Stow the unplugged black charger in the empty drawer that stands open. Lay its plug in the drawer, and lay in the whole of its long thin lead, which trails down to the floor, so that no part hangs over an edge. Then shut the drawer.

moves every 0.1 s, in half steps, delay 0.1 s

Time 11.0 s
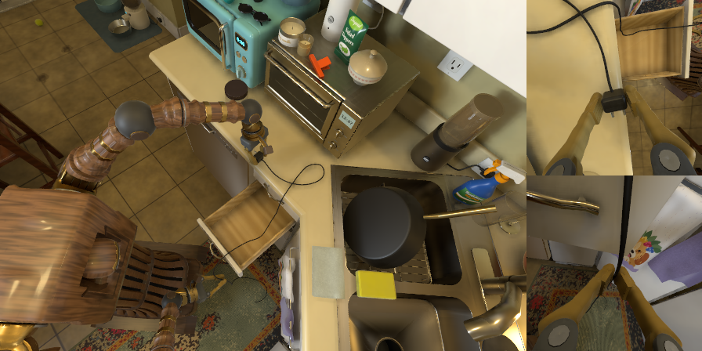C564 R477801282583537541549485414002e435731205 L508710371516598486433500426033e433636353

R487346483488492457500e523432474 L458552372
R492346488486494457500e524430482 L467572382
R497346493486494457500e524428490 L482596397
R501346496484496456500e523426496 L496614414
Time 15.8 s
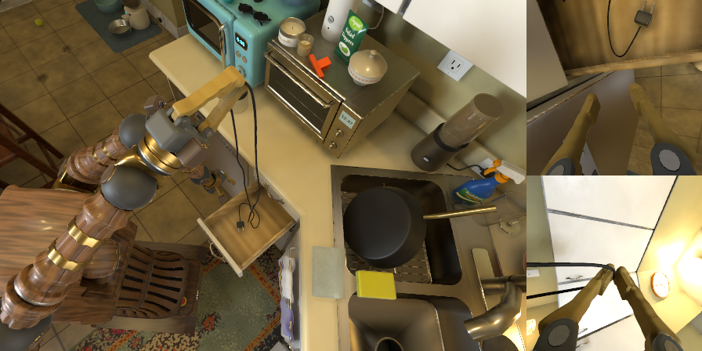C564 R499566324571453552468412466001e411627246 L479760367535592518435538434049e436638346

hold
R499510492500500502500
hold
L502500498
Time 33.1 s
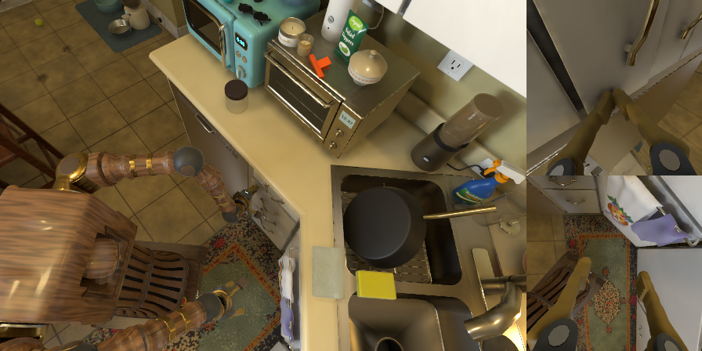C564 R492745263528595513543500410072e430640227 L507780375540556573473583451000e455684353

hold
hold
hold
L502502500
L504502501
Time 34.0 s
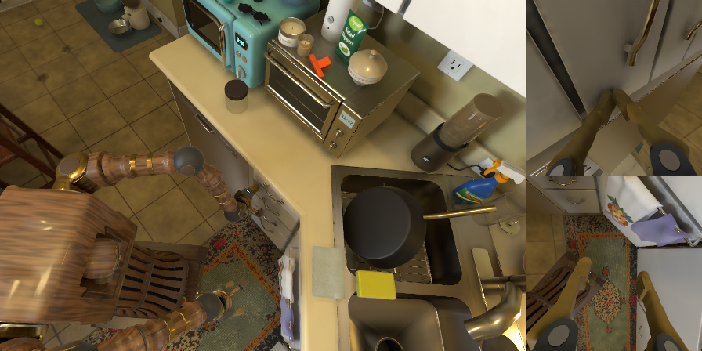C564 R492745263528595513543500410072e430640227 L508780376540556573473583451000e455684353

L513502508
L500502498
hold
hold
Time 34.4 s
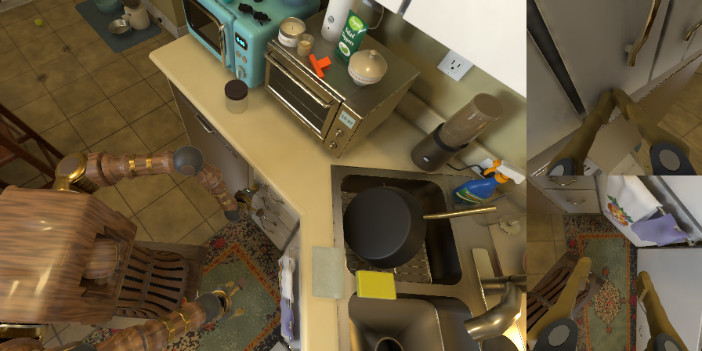C564 R492745263528595514543500410072e430640227 L509780376540557572473582450000e455684354

hold
hold
hold
L490502490
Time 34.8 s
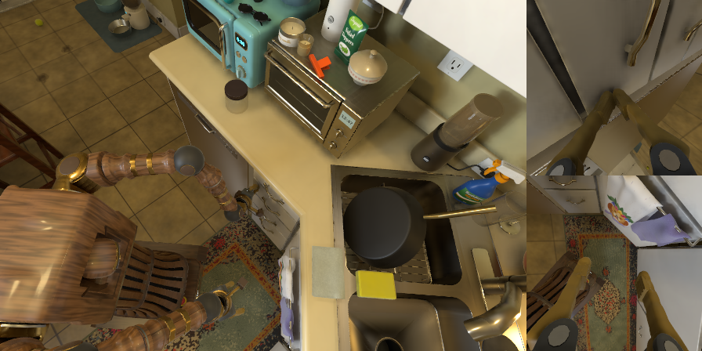C564 R492745263528595513543500410072e430640227 L508780376540556572473583450000e455684354

L478500478500500500524
L459496460
L443488447502500500540
L432482439500500500540
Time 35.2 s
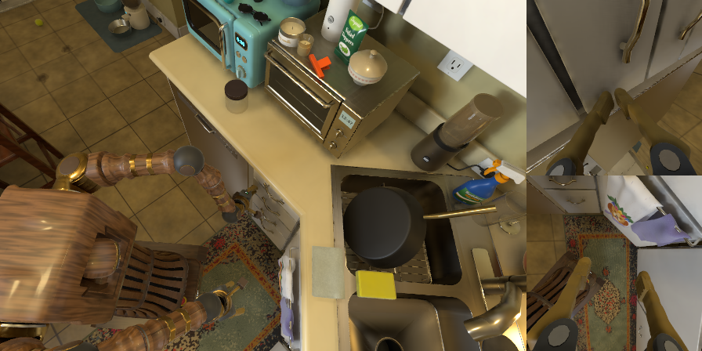C564 R492745263528595513543500410072e430640227 L506780374540556572473583450011e455683353

L430478436500500500540
L441480446
L455486457
L473492473
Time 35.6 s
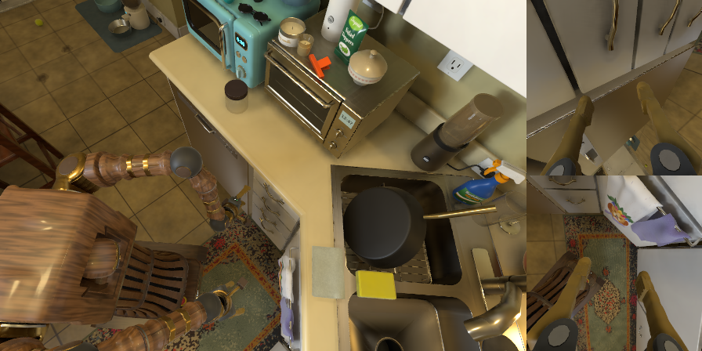C564 R492745263528595513543500410072e430640227 L495777365540556572473583450070e454678348

hold
hold
hold
hold
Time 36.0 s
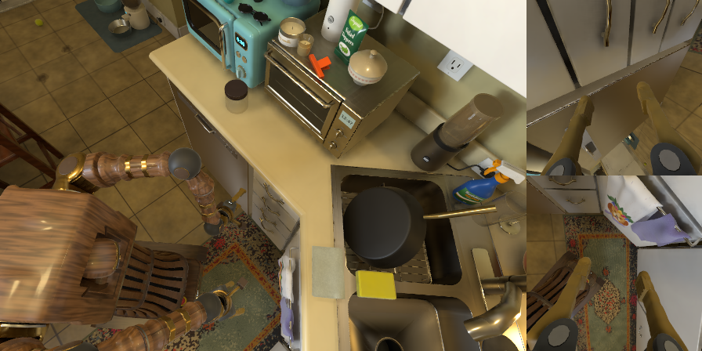C564 R492745263528595513543500410072e430640227 L492775362540556572473583450070e454676347

hold
hold
hold
hold
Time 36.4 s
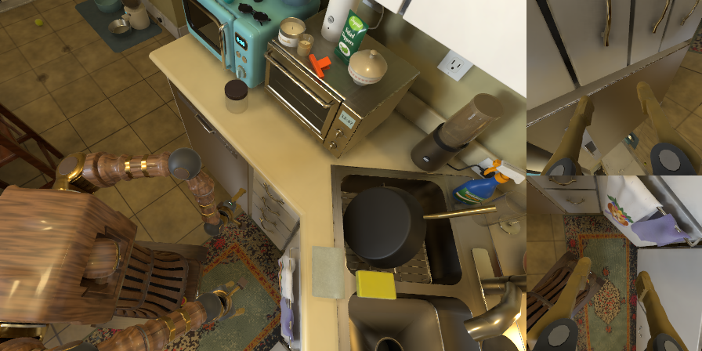C564 R492745263528595513543500410072e430640227 L492775362540556572473583450070e454676347

hold
hold
hold
hold
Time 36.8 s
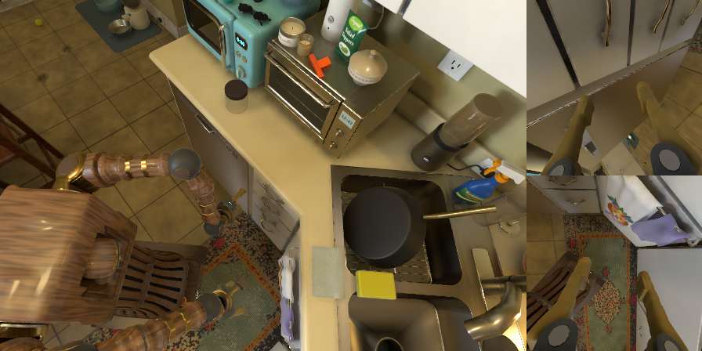C564 R492745263528595513543500410072e430640227 L492775362540556572473583450070e454676347

hold
hold
hold
hold
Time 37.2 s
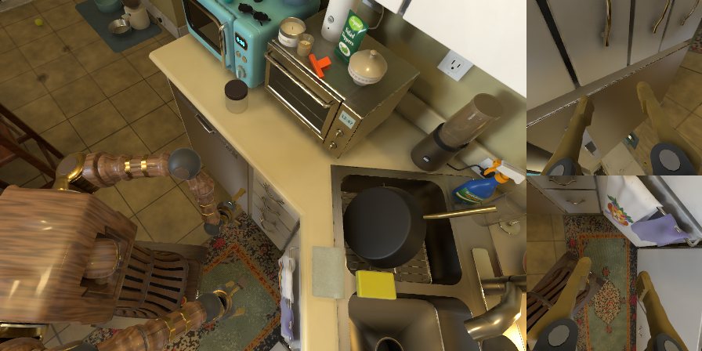C564 R492745263528595513543500410072e430640227 L492775362540556572473583450070e454676347

hold
hold
hold
hold
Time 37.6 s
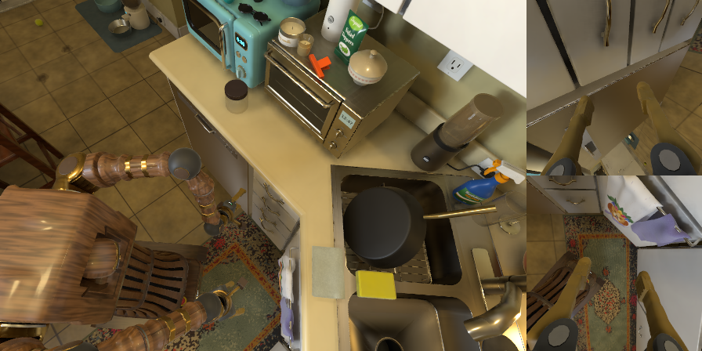C564 R492745263528595513543500410072e430640227 L492775362540556572473583450070e454676347

done
